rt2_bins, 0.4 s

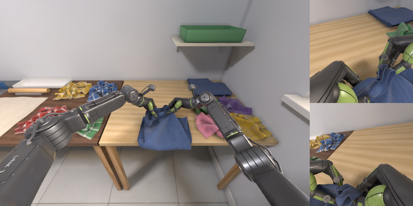R 630 -74 854, -25 77 -59, 97 20 -15, 0, tips 16 35 126, 23 50 126, 2 50 126, -13 47 122, -27 49 110. L 614 -8 845, -22 -49 -84, -98 12 18, 2, tips 15 -30 123, 21 -48 125, 6 -47 125, -12 -47 122, -28 -89 109. Base. Head 0 38. Camera 111 -1 1317, 79 0 -62, 0 -100 0

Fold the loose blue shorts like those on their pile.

0 129 128 126 128 128 128 255 128 128 128 128 128 128 128 127 129 128 128 128 128 128 128 129 128 126 128 128 128 255 128 130 130 129 125 129 128 126 129 128 126 128 128 129 128 128 128 128 128 128
